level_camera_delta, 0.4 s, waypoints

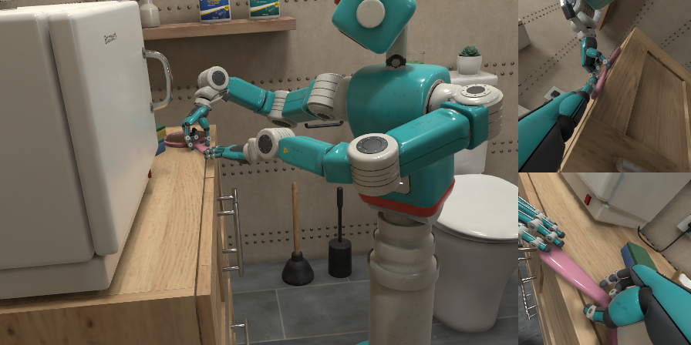R -160 343 1085, 18 94 -27, -85 1 -53, 17, tips 10 12 82, 10 49 83, 4 29 49, -7 27 43, -14 26 39. L -83 375 978, -35 89 29, 68 46 -57, 18, tips 37 -69 49, 18 -93 66, 3 -101 68, -12 -96 64, -26 -79 59. Camera 1154, -2 36 93, 100 6 0

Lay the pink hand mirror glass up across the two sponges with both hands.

R499500499500500500488t500508500i500492500m500500499r500500499l500500500 L500500500t500500500i500499498m499500500r500500500l500500500
